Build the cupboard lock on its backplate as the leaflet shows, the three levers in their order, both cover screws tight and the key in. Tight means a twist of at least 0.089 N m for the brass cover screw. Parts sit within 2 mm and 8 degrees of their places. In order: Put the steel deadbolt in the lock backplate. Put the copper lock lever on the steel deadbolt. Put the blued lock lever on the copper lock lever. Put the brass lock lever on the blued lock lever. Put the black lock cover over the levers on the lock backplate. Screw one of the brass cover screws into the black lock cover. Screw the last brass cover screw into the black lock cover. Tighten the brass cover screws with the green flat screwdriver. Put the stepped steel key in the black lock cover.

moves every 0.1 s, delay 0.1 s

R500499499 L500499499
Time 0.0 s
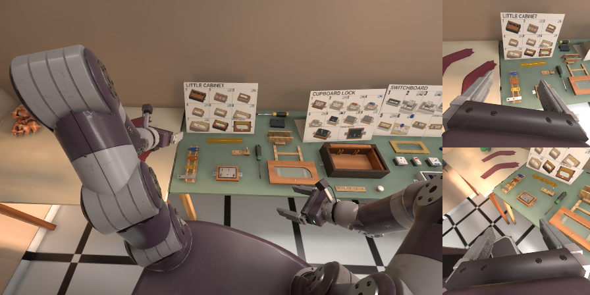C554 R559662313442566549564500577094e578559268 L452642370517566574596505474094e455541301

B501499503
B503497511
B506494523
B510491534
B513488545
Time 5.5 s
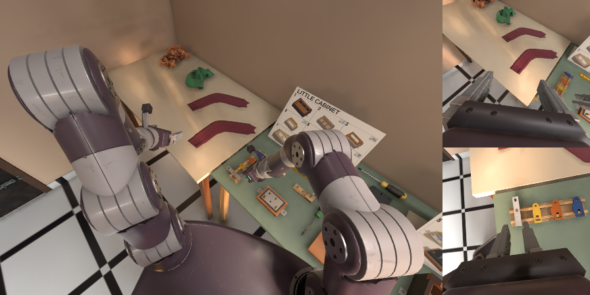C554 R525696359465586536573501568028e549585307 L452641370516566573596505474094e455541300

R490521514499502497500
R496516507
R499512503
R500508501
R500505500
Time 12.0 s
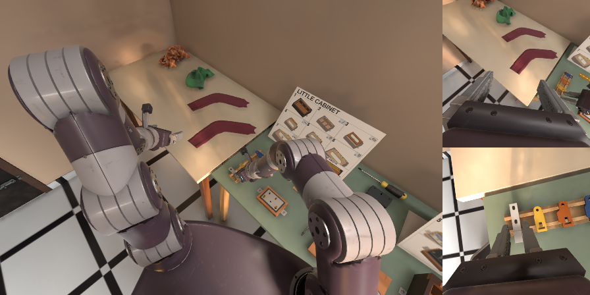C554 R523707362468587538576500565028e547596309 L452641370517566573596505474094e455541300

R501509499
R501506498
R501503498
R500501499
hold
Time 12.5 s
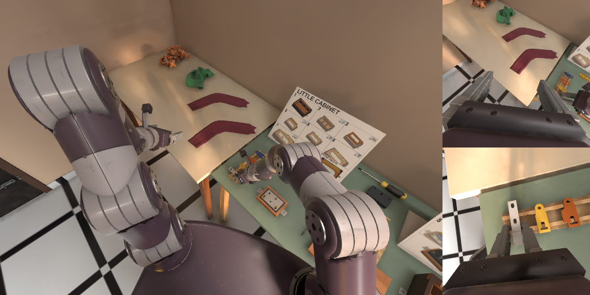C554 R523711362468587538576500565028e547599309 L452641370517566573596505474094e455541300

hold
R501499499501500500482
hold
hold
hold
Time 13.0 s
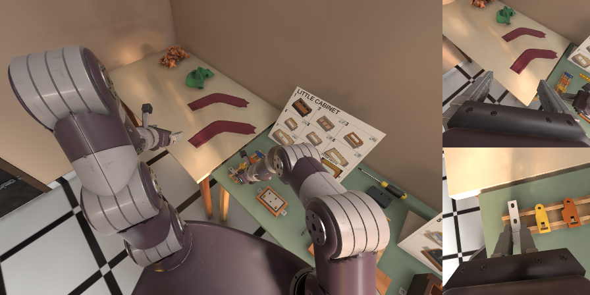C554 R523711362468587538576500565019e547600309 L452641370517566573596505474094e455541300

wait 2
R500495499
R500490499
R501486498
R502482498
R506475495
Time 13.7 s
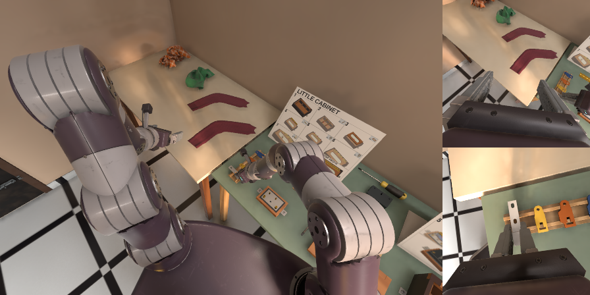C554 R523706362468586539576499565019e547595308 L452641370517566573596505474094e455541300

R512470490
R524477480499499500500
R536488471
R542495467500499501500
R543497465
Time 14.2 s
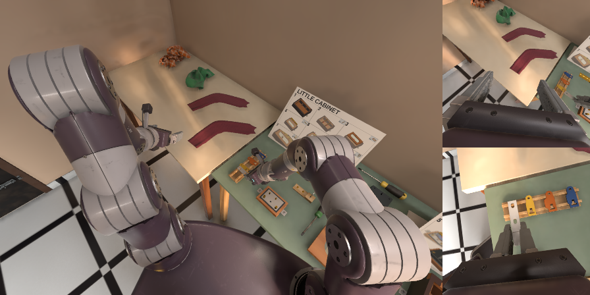C554 R538696351467586538576500565019e557583301 L452641370517566573596505474094e455541300

R542498466499499500500
R541498466
R540498467499499500500
R538499469
R531504475
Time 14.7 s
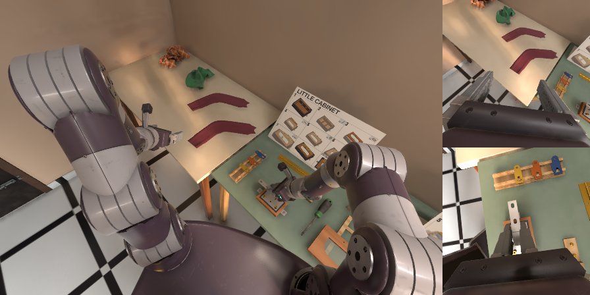C554 R559695334466586538575500566019e573580293 L452641370517566573596505474094e455541301

R522508481500499500500
R513511488
R507511494
R502508497
R500504499
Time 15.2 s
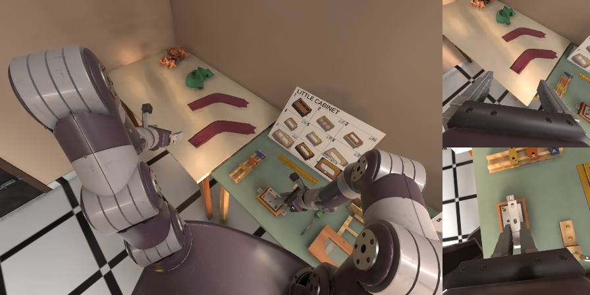C554 R566701329466586537574501567019e579584291 L452641370517566573596505474094e455541300

R500501499
R500500499
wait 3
R501500499
R501502499
R501504499
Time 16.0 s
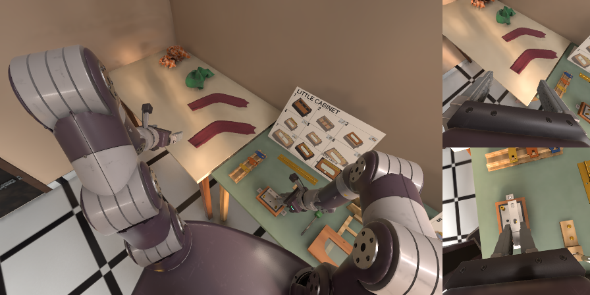C554 R566701329466586537574500567019e579585292 L452641370517566573596505474094e455541301

R501504500
R501504500501501499500
R501504500
R501504499
R500504499
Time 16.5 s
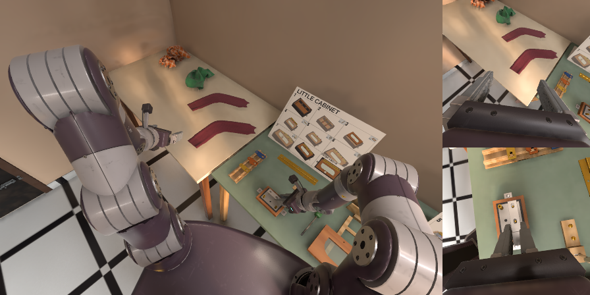C554 R567704330467586538575499567019e579588292 L452641370517566573596505474094e455541301

R500504499
R500504499
R500504499500500500500
R500504499
R501504499
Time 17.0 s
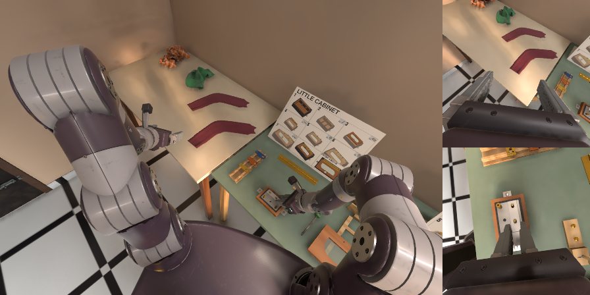C554 R567707329467586538575500567019e579590293 L452641370517566573596505474094e455541301

R501504499
R500502499
hold
hold
hold
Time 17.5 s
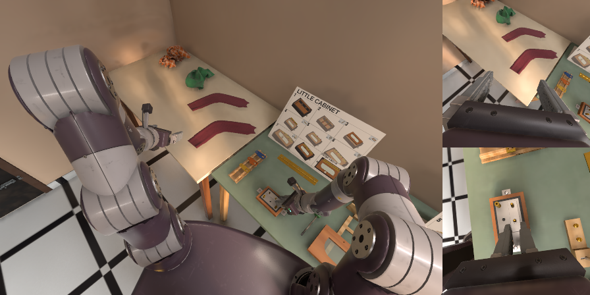C554 R567709329467586538575499567019e579592293 L452641370517566573596505474094e455541301

R500500499500500500514
R500500499500500500509
R500499499
hold
hold
hold
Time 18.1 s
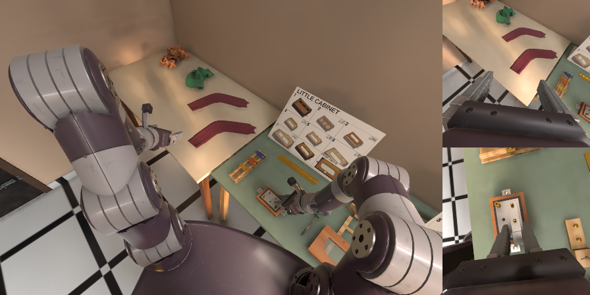C554 R567709329467587538575500567028e580592293 L452641370517566573596505474094e455541301

R500495499
R500488500
R499478502
R497472506500500500507
R490476521
R483485537
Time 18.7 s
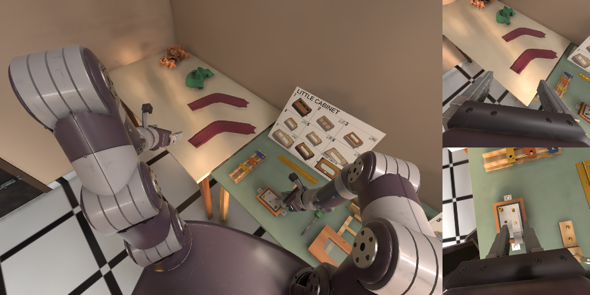C554 R566699332467587538575499566035e576582293 L452641370516566573596505474094e455541301

R479491546500499501500
R478495548
R477497549
R478497548
R478498549
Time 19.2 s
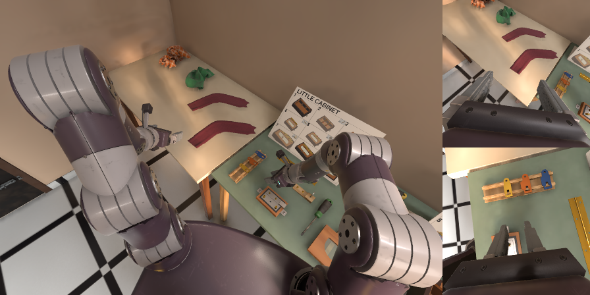C554 R554696357466587537574500567035e567584307 L452641370516566573596505474094e455541300

R478499549502500501500
R479501547
R481504543
R486511532
R492516520
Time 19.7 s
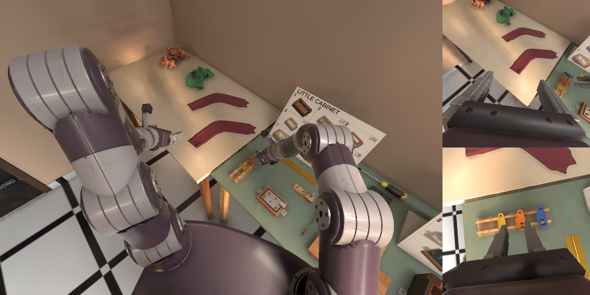C554 R543697381465586537574501567035e561594318 L452641370516566573596505474094e455541300

R496516510
R499513503
R501509500
R501505500
hold
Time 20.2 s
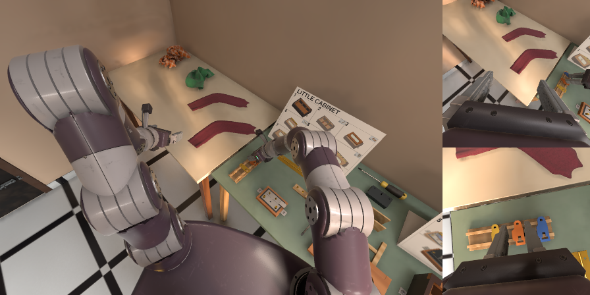C554 R541705385465586537574500567035e560601320 L452641370517566573596505474094e455541300

hold
hold
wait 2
R500506498
R499512497
R499513497
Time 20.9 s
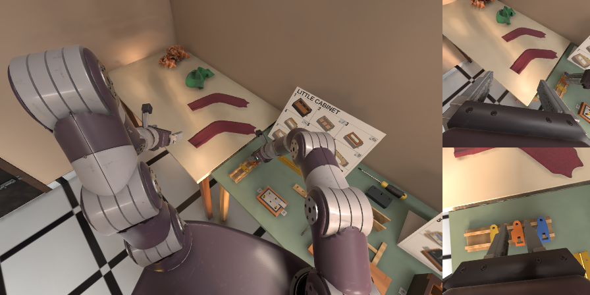C554 R541707385465586538574500567035e560604320 L452641370517566573596505474094e455541300

R500510499
R501507499
R501504498
R501501499
hold
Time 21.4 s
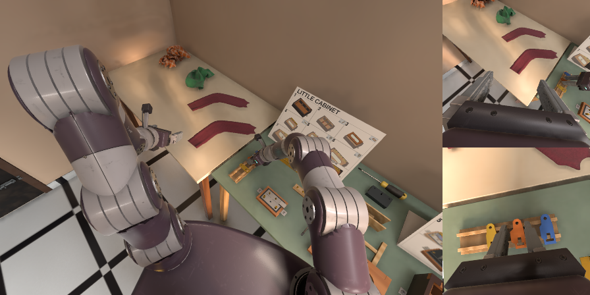C554 R541711385465586538574500567035e560607321 L452641370517566573596505474094e455541300

hold
R500499499500500500484
hold
hold
hold
hold
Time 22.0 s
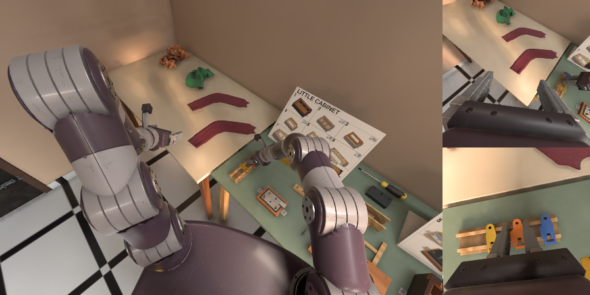C554 R541711385465586538574500567029e559607321 L452641370517566573596505474094e455541300

hold
R501495498
R501490498
R500486499
R500483498
R503475493
R506471485
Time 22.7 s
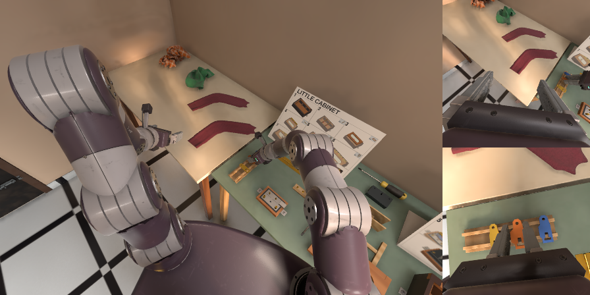C554 R541705384466586538574500567029e560599319 L452641370517566573596505474094e455541300

R511479470500500500500
R516490456
R518497450
R518500449
R519501449
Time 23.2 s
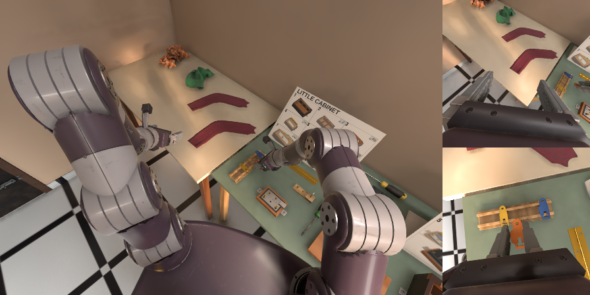C554 R548698366466585539574499567029e565588308 L452641370517566573596505474094e455541300

R519501449
R517501451
R516503454500500500500
R512506464
R509510474e509506493
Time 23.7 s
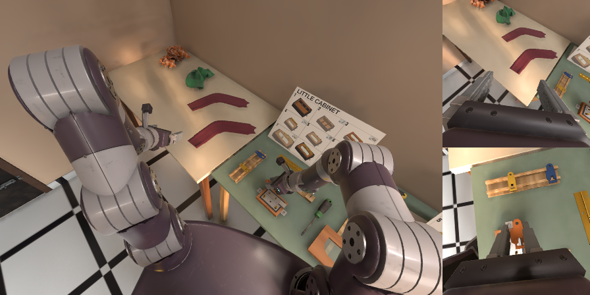C554 R557699342466585540574499567029e572585296 L452641370517566573596505474094e455541301

R505512485e506508500
R502512492
R501508496
R501504498
hold
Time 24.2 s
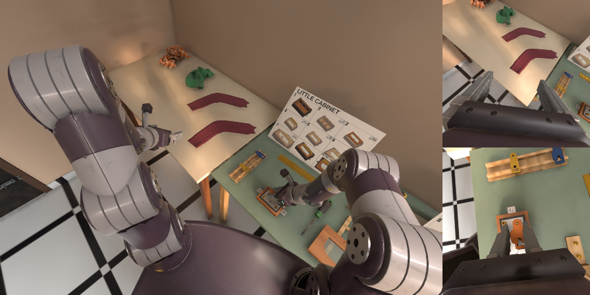C554 R559704336466585539574499567029e574588296 L452641370517566573596505474094e455541300

R500500499
hold
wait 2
R500500499
R500502499
R500503499
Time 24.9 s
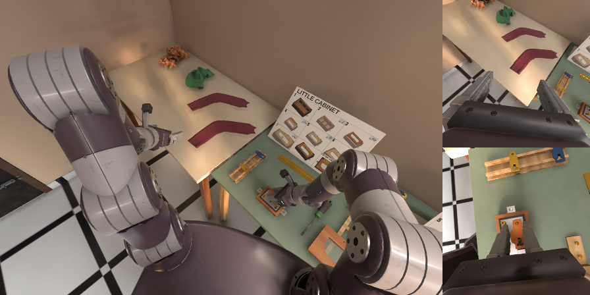C554 R559705336466586539574499567029e574589296 L452641370517566573596505474094e455541300

R500504499
R500504499
R500504499
R500504499
R500503499
